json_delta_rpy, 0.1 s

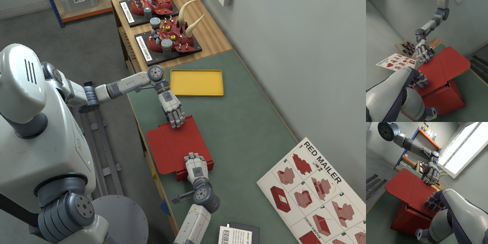R 458 -69 81, 5 40 -91, 17 90 41, 56, tips 15 11 125, 21 82 126, 4 82 126, -13 83 122, -28 85 109. L 469 165 81, 2 -41 -91, -9 91 -41, 56, tips 15 -11 124, 21 -82 126, 3 -83 126, -13 -83 122, -28 -85 109. Camera 254 -497 1181, 20 50 -84, 93 -37 0

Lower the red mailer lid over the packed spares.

{"right": {"position": {"x": 12.0, "y": -0.2, "z": 2.0}}, "left": {"position": {"x": -5.9, "y": -0.2, "z": 7.0}, "rotation": {"roll": 0.4, "pitch": 0.0, "yaw": 0.1}, "grip": 0.58}}
